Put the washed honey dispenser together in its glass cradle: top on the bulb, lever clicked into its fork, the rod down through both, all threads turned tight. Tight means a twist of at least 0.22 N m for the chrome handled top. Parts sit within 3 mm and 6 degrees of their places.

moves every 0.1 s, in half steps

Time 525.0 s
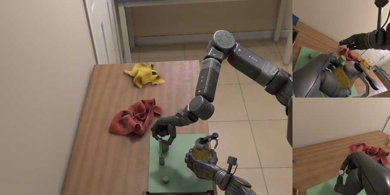C541 R489755477461582458427500569006t518530606i519559608m507544574r490540566l479539559e557697549 L529764469505525597600500494065t515492625i521415625m504409625r487412622l473416609e568715356

Rt500502500i500499500
Rt500502499i500498498m500500499r500500499
R502494500t501505497i501495496m500500497r500500497l500500497
R502474500t501506497i502492496l501500497
R502446500m500500497r500500497
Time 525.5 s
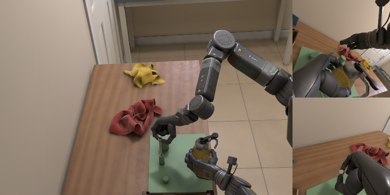C541 R489754477461582459427500569004t518532606i519559608m507544572r490540564l479539557e557696549 L529764469506525597600500494065t515492625i521415625m504409625r487412622l473416609e568715356

R504420499t500507497i501491496m500500497r500500497l501501498e519470501
R506404499m500500497l500500498e522462499
R517398496m500500497r500500497l500500498e527458500
R529396493i502491495m500500497r500500497l500500498e529458499
R541400492e529462501
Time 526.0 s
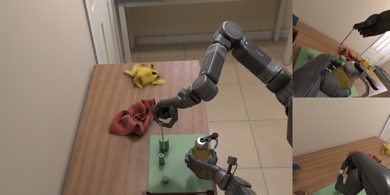C541 R492730477461582458427500569004t518532607i518559608m507544567r491540560l479540554e564687550 L529764469506525597600500494065t515492625i521415625m504409625r487412622l473416609e568715356

R549402492m500500497r500501498l500501498e531464501
R564416490e533464502
R579436487m500500497r499501498l500501498e534468504
R593464483e528476505
R601488483e512494507
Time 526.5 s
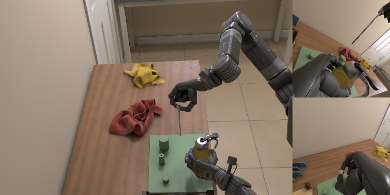C541 R510711474461582458427500569004t518532607i519559608m507544563r490541557l478541551e572678551 L529764469506525597600500494065t515492625i521415625m504409625r487412622l473416609e568715356

R593502485m500501499r500502499l500501499
R577508487
R553506491
R533504494 Lt502464493m500511499
R516502496
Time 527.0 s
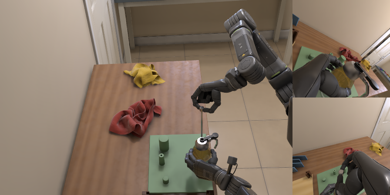C541 R528712472461582459427500569004t518533607i519559608m507545563r490543556l478542550e574676551 L529764469506525597600500494065t515492625i521415625m504409625r487412622l473416609e568715356

hold
hold
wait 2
R504496499
R503496497
hold
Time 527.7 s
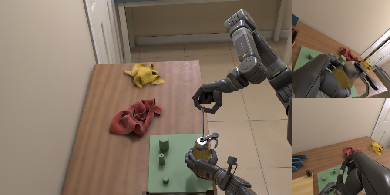C541 R528712471461582458427500569004t518533607i519559608m507545563r490543556l478542550e574676551 L529764469505525597600500494065t516492625i521415625m504409625r487412622l473416609e568715357

hold
hold
R502502500500500502500
R502506500
R502508500500500502500
R502510500502500501500
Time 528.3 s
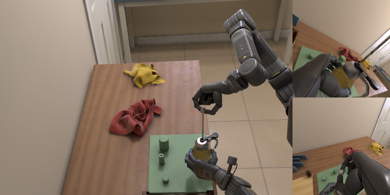C541 R528714471460582459427499569004t518533607i519559608m507545563r490543556l478542550e574676551 L529764469505525597600500494065t516492625i521415625m504409625r487412622l473416609e568715357

R502510500
R501510498
R502508500
R504510499
R504510499
